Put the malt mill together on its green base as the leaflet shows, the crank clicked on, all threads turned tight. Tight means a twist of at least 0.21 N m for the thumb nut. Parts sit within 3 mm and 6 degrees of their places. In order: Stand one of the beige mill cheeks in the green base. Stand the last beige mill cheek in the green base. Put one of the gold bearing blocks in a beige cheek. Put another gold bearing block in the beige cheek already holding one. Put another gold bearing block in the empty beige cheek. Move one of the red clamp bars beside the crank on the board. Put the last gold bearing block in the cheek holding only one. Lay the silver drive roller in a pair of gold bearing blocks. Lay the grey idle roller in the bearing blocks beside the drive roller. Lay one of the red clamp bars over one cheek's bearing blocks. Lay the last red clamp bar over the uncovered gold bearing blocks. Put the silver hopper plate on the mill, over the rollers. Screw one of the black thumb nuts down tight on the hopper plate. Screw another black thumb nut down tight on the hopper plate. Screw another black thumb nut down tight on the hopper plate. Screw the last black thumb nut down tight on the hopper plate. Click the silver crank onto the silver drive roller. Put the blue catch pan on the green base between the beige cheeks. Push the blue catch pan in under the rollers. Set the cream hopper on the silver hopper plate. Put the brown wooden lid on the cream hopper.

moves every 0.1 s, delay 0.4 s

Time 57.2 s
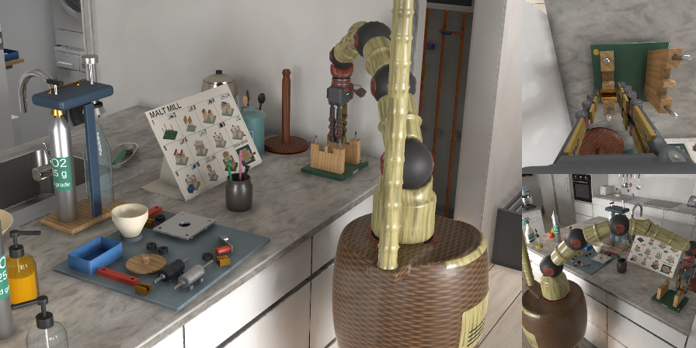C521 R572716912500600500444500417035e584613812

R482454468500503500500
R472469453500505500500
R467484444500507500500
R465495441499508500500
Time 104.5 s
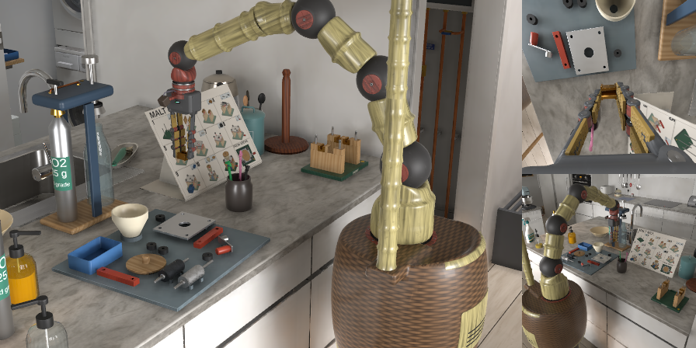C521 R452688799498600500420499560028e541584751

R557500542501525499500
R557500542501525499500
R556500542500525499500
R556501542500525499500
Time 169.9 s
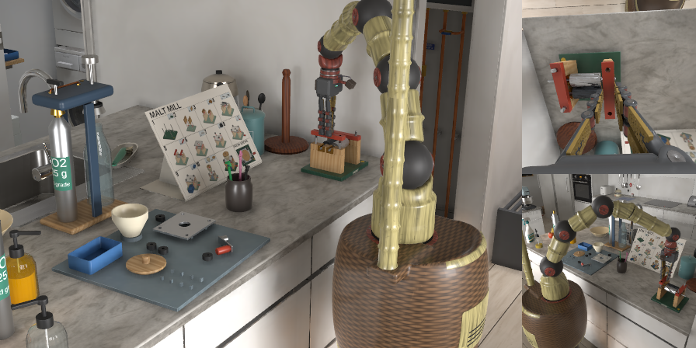C521 R560702887500600500443500418021e581592792

R500503498
R500503498
R500502499
R500502499
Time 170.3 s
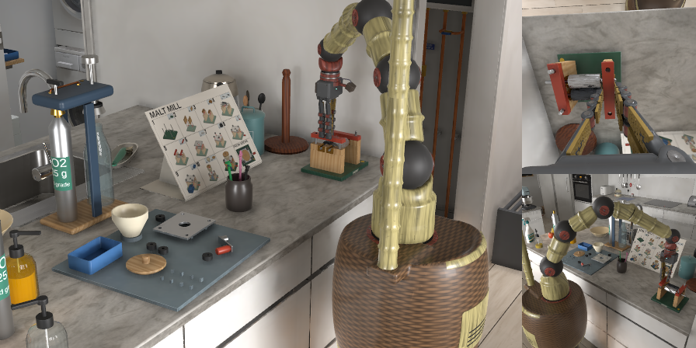C521 R560704887500600500443500418021e581593792

R501503498
R501503498
R500503498
R500503498
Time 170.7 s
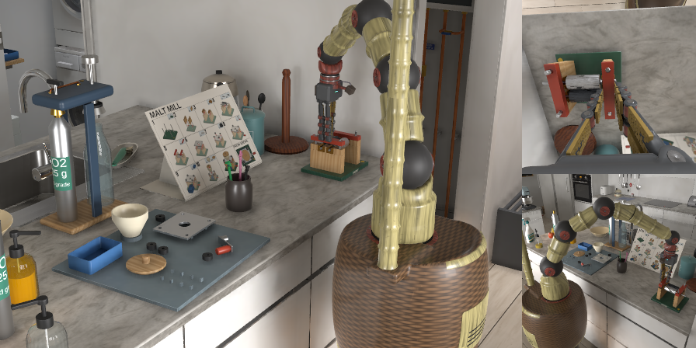C521 R560707887500600500443500418021e580594793

R500503498
hold
hold
hold
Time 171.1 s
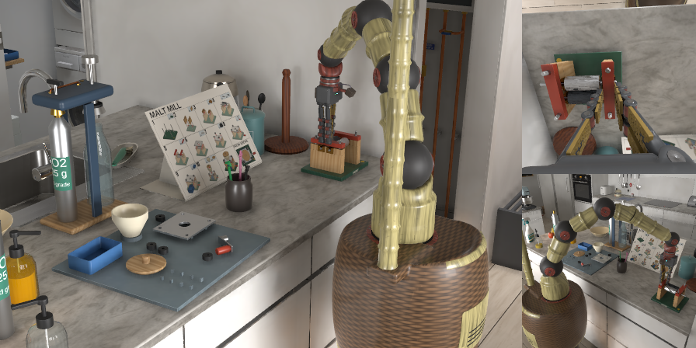C521 R560709887500600500443500418021e580594794

hold
R500499499500500500511
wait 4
R501498498
R501492498
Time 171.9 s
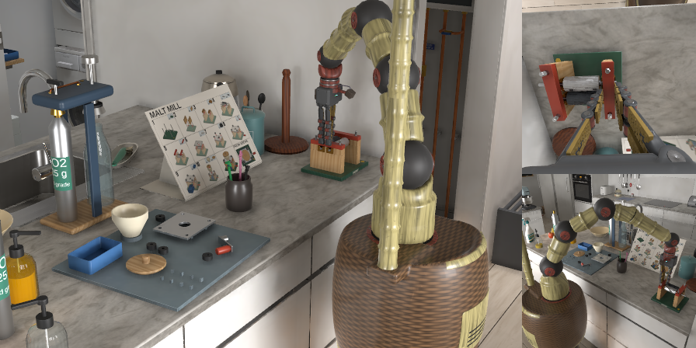C521 R560710887500600500443500418021e580595794

R501481498
R498466496
R494453492500501500500
R483454481500504500540
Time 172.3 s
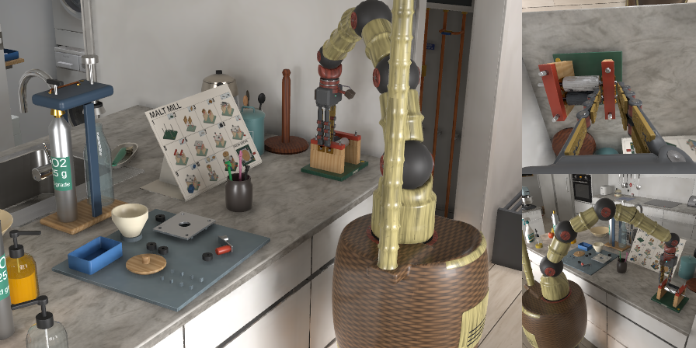C521 R560710887500600500443500418032e580595794

R469467466500508500540
R459481455500511500540
R455489451499514500540
R454494451499516500540
